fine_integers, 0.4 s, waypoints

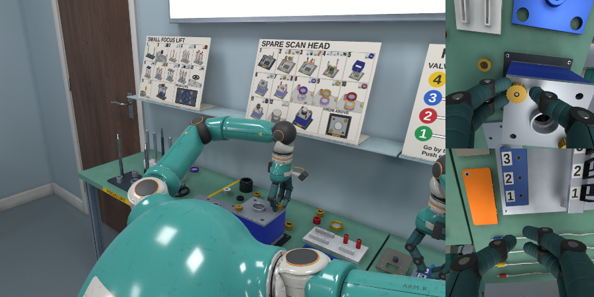R 367 -402 157, 1 0 -100, -1 -100 0, 7, tips 0 -13 146, 12 12 147, -12 12 147. L 438 22 131, 0 0 -100, -100 -6 0, 23, tips 0 21 145, 12 -18 146, -12 -20 146. Base. Camera -383 -443 651, 72 61 -34, 65 -76 0
36699,-40192,15685,-31394,171,-119,726,0,-1269,14558,1151,1162,14698,-1152,1172,14696,43830,2156,13060,-22865,21543,67,2288,0,2057,14533,1152,-1843,14591,-1151,-2039,14630,0,0,0

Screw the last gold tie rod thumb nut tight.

36706,-40185,15703,-31400,171,-123,742,0,-1278,14557,1152,1109,14702,-1151,1219,14708,43920,2044,13158,-30120,8948,67,2195,0,2004,14522,1152,-1766,14592,-1151,-1917,14615,-1,-1,0
